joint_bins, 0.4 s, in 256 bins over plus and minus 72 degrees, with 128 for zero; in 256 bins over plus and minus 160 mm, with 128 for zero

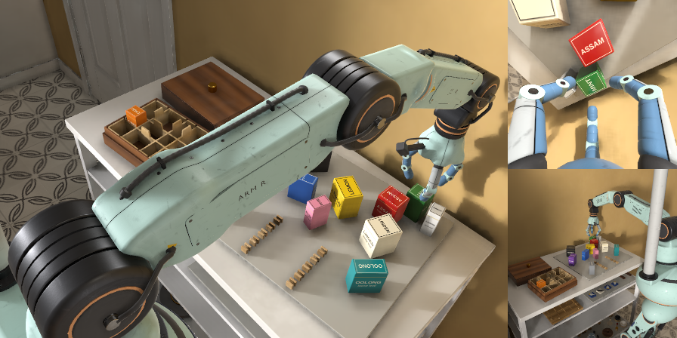R joints 6 69 41 0 66 -37, 692 -73 107, 0 0 -100, 86 51 0, 58, tips 0 -37 147, 32 19 147, -32 18 146. Torso joints 322. Base. Camera -77 -302 824, 51 49 -71, 73 -68 5

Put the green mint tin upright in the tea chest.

128 131 128 128 125 128 88 128 132 128 124 126 128 131 126 128 128 128 128 128
